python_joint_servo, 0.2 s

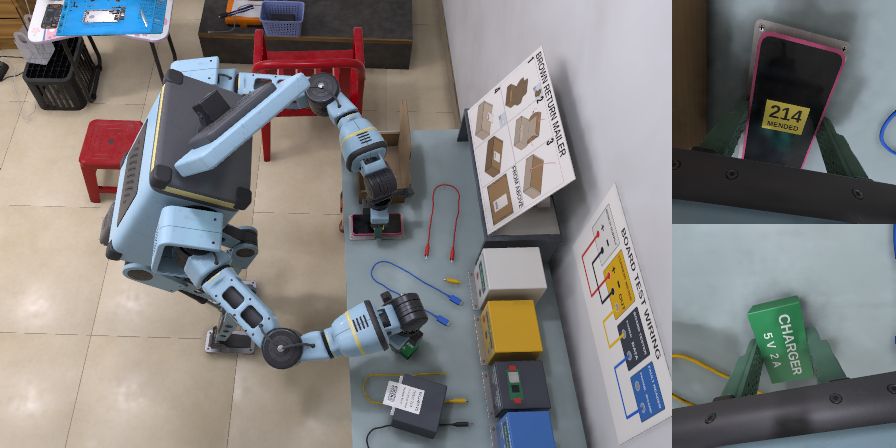R joints 100 51 -57 74 -107 102 -119, 589 -432 22, 0 1 -100, 70 72 0, 44. L joints 127 -4 -103 65 102 -81 68, 545 -72 23, 1 0 -100, 0 -100 0, 69. Torso joints 360. Base. Camera 402 -1023 1679, 1 50 -87, 100 -3 0
right.servo_j([1.744, 0.892, -0.998, 1.286, -1.865, 1.779, -2.070])
right.gripper.move(0.044)
left.servo_j([2.223, -0.072, -1.797, 1.142, 1.774, -1.407, 1.184])
left.gripper.move(0.069)
torso.move(0.360)
base.move(0.000, 0.000, 0.000)

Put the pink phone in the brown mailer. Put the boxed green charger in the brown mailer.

right.servo_j([1.781, 0.891, -0.988, 1.290, -1.857, 1.824, -2.022])
right.gripper.move(0.035)
left.servo_j([2.251, -0.058, -1.766, 1.160, 1.783, -1.441, 1.103])
left.gripper.move(0.060)
